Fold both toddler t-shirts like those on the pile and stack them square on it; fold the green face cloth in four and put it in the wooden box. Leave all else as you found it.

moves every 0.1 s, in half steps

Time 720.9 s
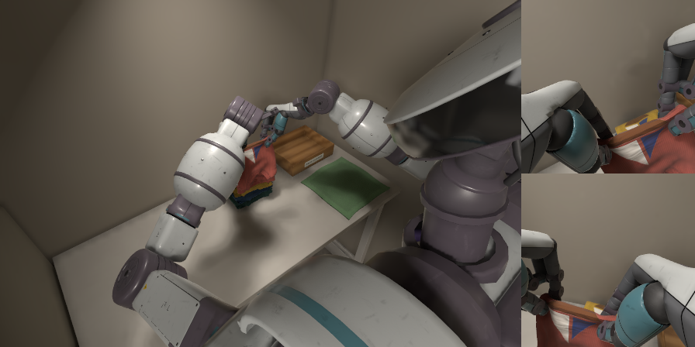C543 R500666473457586473443497582000t522543653i525565655m509556579e634666418 L480666458509599510558503419000t513449651i525431655m509444578e440654335

R497518503 L497518503
R497520506 L497520503
R497518506 L496518504
R496518507 L494518506501500501500
R494518508 L493518507
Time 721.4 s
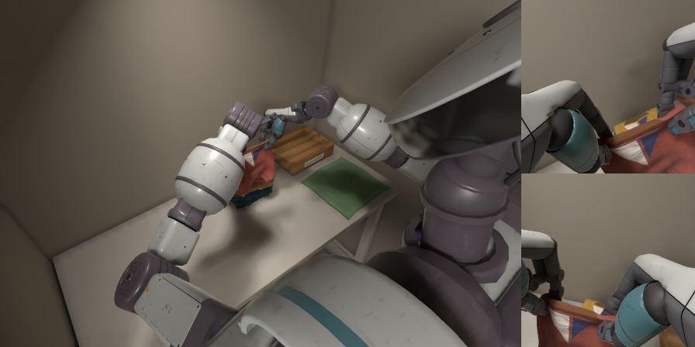C543 R499671474457586473443497582000t522543653i525565655m509556579e633667416 L479670460509599511558503419000t513449651i525431655m509444578e441656334

R492518511 L492518508
R492516514503500500500 L490518513501500501500
R490518516 L487518516
R489518517503500503500 L486518517504500501500e499498499
R486518517 L486518517
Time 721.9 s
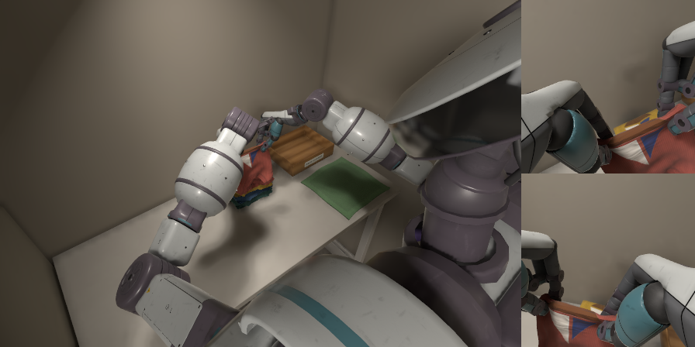C543 R496676478456586475443495582000t522543653i525565655m509556579e630669416 L476675463508599512558505419000t513449651i525431655m509444578e442657333

R486518520 L484518518
R484518521501500501500 L483520520501500501500
R486518523 L483516520
R490512516 L489510514
hold
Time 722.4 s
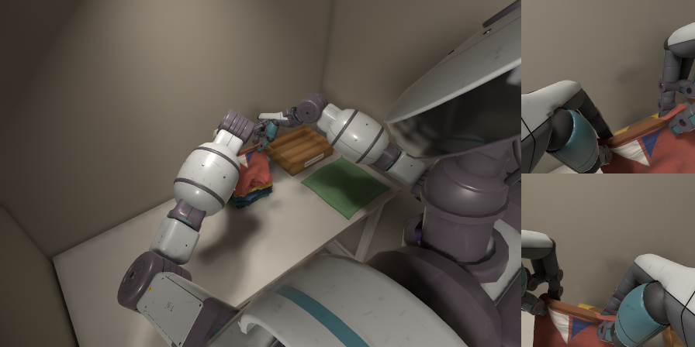C543 R493680483456586475443494582000t522543653i525565655m509556579e626670417 L473679468507599513558506419000t513449651i525431655m509444578e442656334

L500500500
hold
hold
hold
hold
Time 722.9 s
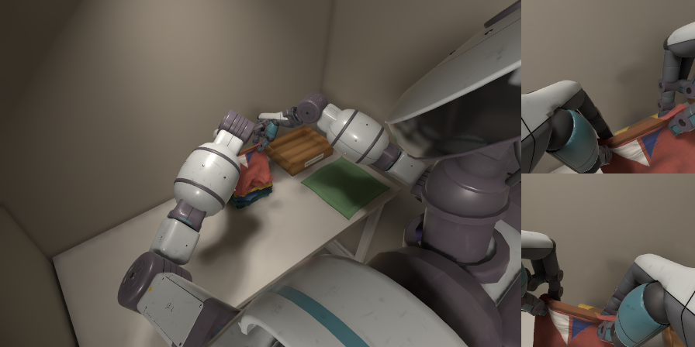C543 R493679483456586475443494582000t522543653i525565655m509556579e626670417 L473679468507599513558506419000t513449651i525431655m509444578e442656334

R494510508503500500500 L493510507501500501500
R489518514504500501500 L487518516
R484526518 L484526518503500503500
R486524520503500503500 L483524520
R486524520 L484524518504500501500
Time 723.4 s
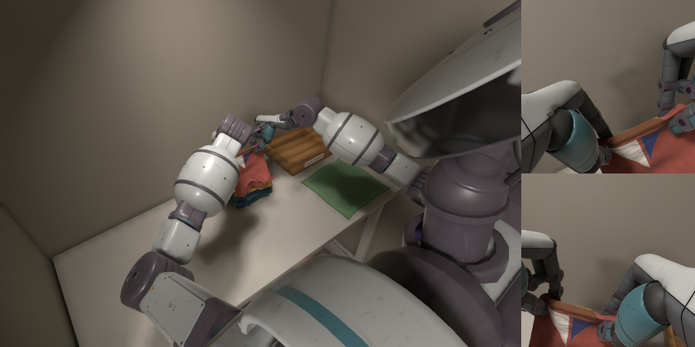C543 R490684486454586477443491582000t522543653i525565655m509556579e623671416 L470684472506599514558508419000t513449651i525431655m509444578e444657335

R487524518 L486524517
R489522517503502503500 L486524514503500503500
R490522516 L486524514503500503500e500500500
R492524514504500501500 L487524513
R490524513504500501500 L489524511504500501500
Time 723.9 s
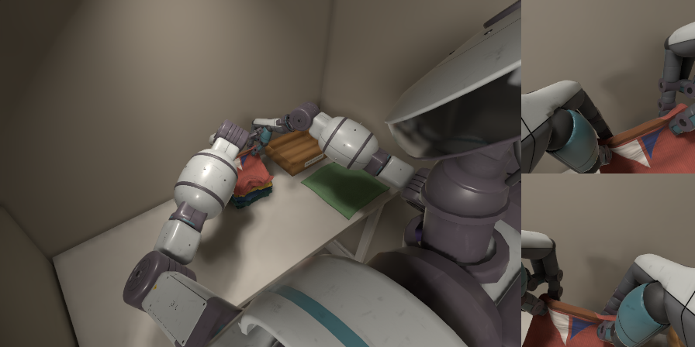C543 R487690490453586479443489581000t522543653i525565655m509556579e620672416 L467690476505599516558511419000t513449651i525431655m509444578e445658335

R492524511 L490524510
R492524508503500503500 L492524508503500503500
R493520510504500504500 L490522510504500504500
R493524510 L492522508
R493524510504500501500 L493524507504500501500
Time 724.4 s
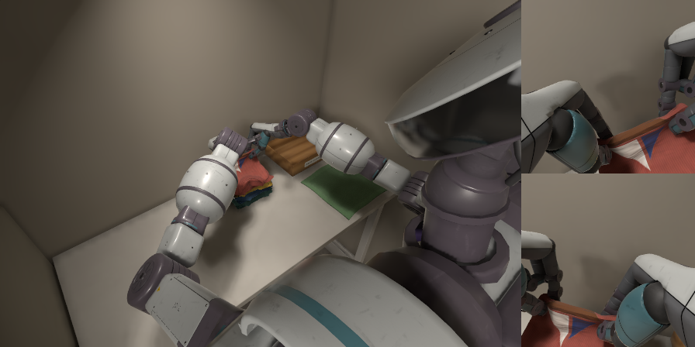C543 R484696493451585481443486581000t522543653i525565655m509556579e617674415 L465695478503598519558514420000t513449651i525431655m509444578e446659335

R494522508504500501500 L493522507503500503500
R496522507503500503500 L493524507504500504500
R496522507503500503500 L494522506
R496522507504500504500 L496524504504500501500
R497522506 L494520503504500501500
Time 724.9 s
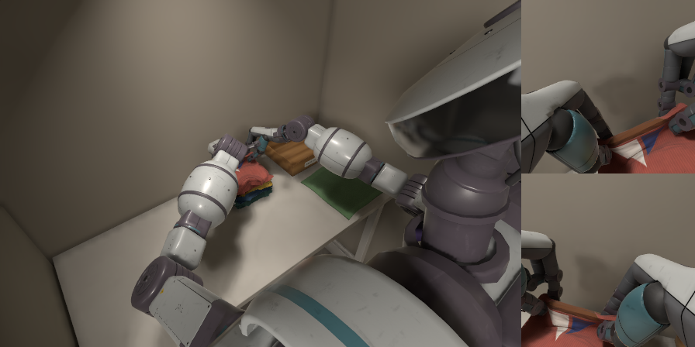C543 R483702495449585483444482581000t522543653i525565655m509556579e616676413 L463701480500598522558518420000t513449651i525431655m509444578e448661334

R499514501 L496514501
L499504501501500501500
R501500501 Le496496501
hold
hold
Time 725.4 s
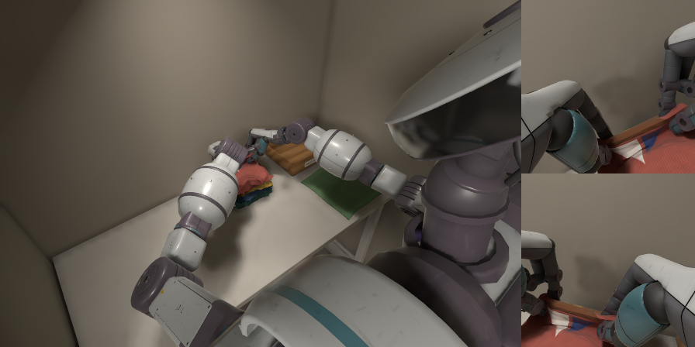C543 R483703495449584484444482581000t522543653i525565655m509556579e615677413 L463702480500597523558519420000t513449651i525431655m509444578e448662334

hold
hold
L499500499
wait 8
R501500504 L500500503
R501500507 L500500506
R503500508 L501500507
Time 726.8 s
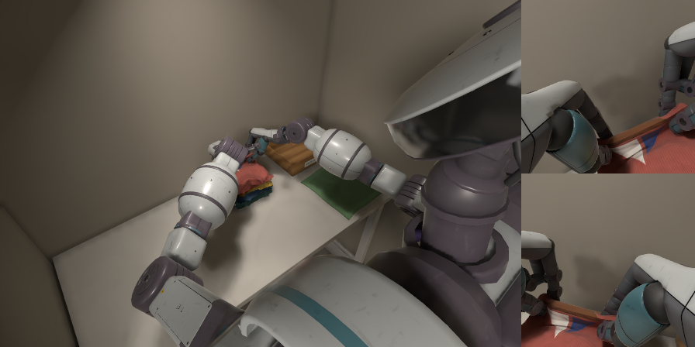C543 R483703496449585484444482581000t522543653i525565655m509556579e615676413 L463702481500597523558519420000t513449651i525431655m509444578e448662334

R503500508 L501500507
hold
hold
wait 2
Rt502524492i504476490m500500501 Lt511483494i503520491m500500501
Rt501513496i502491496m500499506 Lt510495498i501509496m500501506
